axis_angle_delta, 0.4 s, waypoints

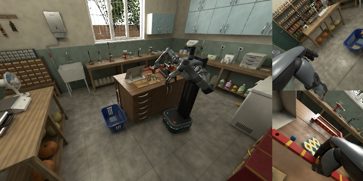R 210 -741 66, 1 -1 -100, 22 -97 1, 14, tips 16 30 123, 25 60 125, 6 60 124, -14 43 56. L 519 314 409, 0 0 -100, -100 0 0, 96, tips 17 13 122, 29 -106 123, 6 -107 125, -18 -107 121. Base. Camera 1110 1101 895, -22 -82 -53, -96 28 -2

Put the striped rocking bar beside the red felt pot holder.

right position: 0.0 0.1 -1.4; rotation: -0.92 0.05 -0.38 0.4; gripper: 0.0; thumb: 0.5 2.7 -1.0; index: -0.1 -1.5 -0.5; middle: 0.0 -1.1 -0.5; ring: 0.0 0.0 0.0
left position: 0.0 0.1 0.0
base: 0.0 0.0 0.0
